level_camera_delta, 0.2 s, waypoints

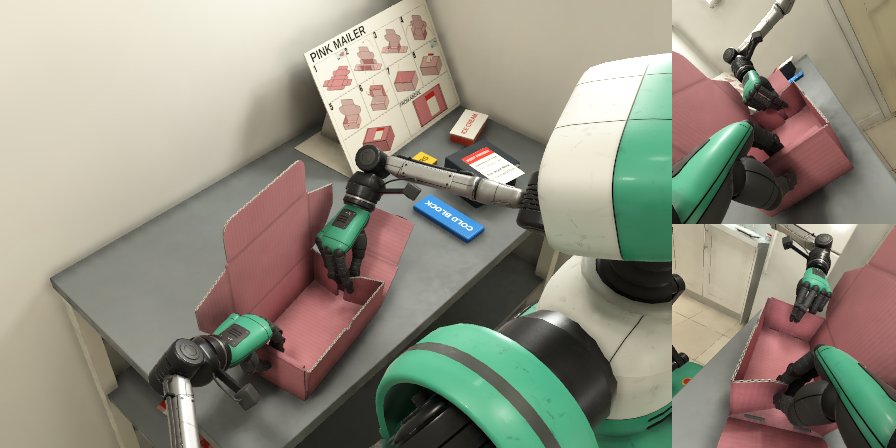R 27 927 867, 9 95 -28, -70 -14 -70, 0, tips 17 45 123, 24 55 126, 6 43 120, -10 43 56, -22 42 50. L -108 924 693, 19 94 27, -53 33 -78, 3, tips 17 -40 122, 23 -58 124, 10 -58 123, -10 -44 60, -21 -41 54. Base. Camera 983, 0 67 74, 100 0 0

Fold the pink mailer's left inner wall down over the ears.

R503508500499500498500t504517492i496479491m500497498r499501500l500500501 L500502503515500488497t505463477i498516493m495518489r500499498l500500499 B500500500
